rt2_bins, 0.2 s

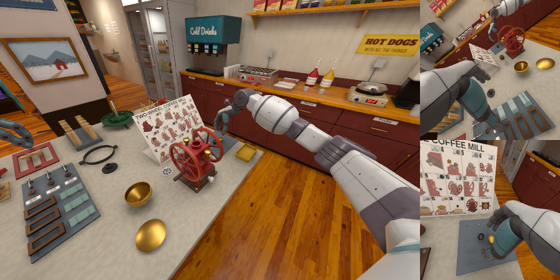R 862 -366 126, -15 29 -95, 99 2 -15, 57, tips 21 19 153, 33 96 155, 9 95 155. L 703 424 336, 1 0 -100, -44 90 0, 119, tips 22 14 152, 33 -128 154, 9 -130 155. Base. Head -22 37. Camera 212 -32 599, 74 -30 -61, -38 -93 0

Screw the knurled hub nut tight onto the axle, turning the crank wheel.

0 140 119 114 94 112 128 149 128 126 128 128 127 128 128 128 128 128 128 128 128 128 128 0 128 128 128 128 128 128 128 128 128 128 128 128 128 128
